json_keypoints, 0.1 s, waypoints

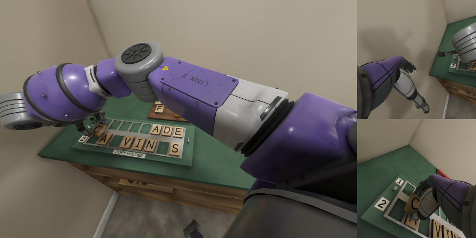R 598 8 68, -3 -5 -100, 65 -76 2, 49, tips 15 14 124, 23 78 125, 6 78 125, -11 43 56. L 525 251 247, 0 0 -100, -100 0 0, 96, tips 15 12 123, 21 -106 124, 4 -106 125, -13 -107 122. Base. Head -40 47. Camera 152 -51 448, 52 -44 -73, -64 -76 0
{"right": {"points": [600.9, 13.2, 188.3, 575.6, 33.9, 67.8, 620.1, -18.3, 69.1], "thumb": [14.6, 13.9, 124.4], "index": [23.4, 77.6, 125.4], "middle": [6.4, 77.6, 125.2], "ring": [-10.8, 42.8, 55.7]}, "left": {"points": [525.5, 251.0, 367.1, 467.2, 251.2, 247.2, 583.2, 251.2, 246.9], "thumb": [15.0, 12.0, 123.1], "index": [21.1, -105.7, 124.2], "middle": [4.0, -106.2, 125.3], "ring": [-12.6, -106.9, 121.5]}, "base": [0.0, 0.0, 0.000], "head": [-0.700, 0.822]}

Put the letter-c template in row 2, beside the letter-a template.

{"right": {"points": [605.4, 41.9, 173.7, 585.0, 56.7, 53.3, 619.9, 15.9, 54.4], "thumb": [16.1, 34.3, 121.4], "index": [22.5, 66.8, 123.7], "middle": [6.0, 67.5, 122.9], "ring": [-10.8, 42.8, 55.6]}, "left": {"points": [525.5, 251.0, 366.5, 467.4, 251.1, 246.6, 583.4, 251.1, 246.5]}, "base": [0.1, 0.1, 0.000], "head": [-0.697, 0.822]}
